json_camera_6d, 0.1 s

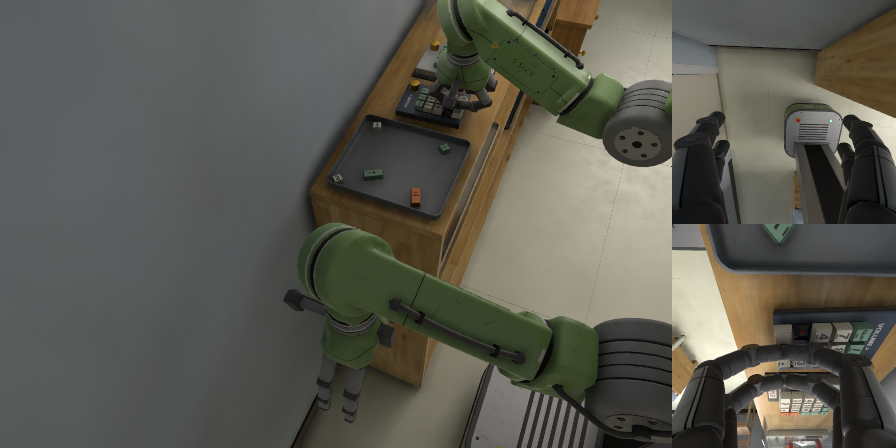R 248 -244 1010, 20 29 94, -92 -28 28, 0, tips 18 -8 127, 18 6 127, -18 8 130, -18 -8 130. L 33 184 705, 9 56 82, 43 -77 48, 126, tips 18 74 147, 18 -74 147, -18 -74 147, -18 74 147. Base. Camera 749, -9 -56 -82
{"right": {"position": [0.248, -0.244, 1.010], "rotation": [-0.350, 0.913, -0.211, -0.915, -0.285, 0.285], "gripper": 0.000, "thumb": [0.018, -0.008, 0.127], "index": [0.018, 0.006, 0.127], "middle": [-0.018, 0.008, 0.130], "ring": [-0.018, -0.008, 0.130]}, "left": {"position": [0.033, 0.184, 0.705], "rotation": [-0.900, -0.304, 0.312, 0.425, -0.769, 0.477], "gripper": 0.126, "thumb": [0.018, 0.074, 0.147], "index": [0.018, -0.074, 0.147], "middle": [-0.018, -0.074, 0.147], "ring": [-0.018, 0.074, 0.147]}, "base": [0.000, 0.000, 0.000]}

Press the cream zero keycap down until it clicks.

{"right": {"position": [0.254, -0.233, 1.024], "rotation": [-0.347, 0.914, -0.210, -0.914, -0.279, 0.294], "gripper": 0.006, "thumb": [0.018, -0.010, 0.132], "index": [0.018, 0.012, 0.132], "middle": [-0.018, 0.010, 0.130], "ring": [-0.018, -0.010, 0.130]}, "left": {"position": [0.033, 0.184, 0.705], "rotation": [-0.900, -0.304, 0.312, 0.425, -0.769, 0.478], "gripper": 0.126, "thumb": [0.018, 0.074, 0.147], "index": [0.018, -0.074, 0.147], "middle": [-0.018, -0.074, 0.147], "ring": [-0.018, 0.074, 0.147]}, "base": [0.000, 0.000, 0.000]}
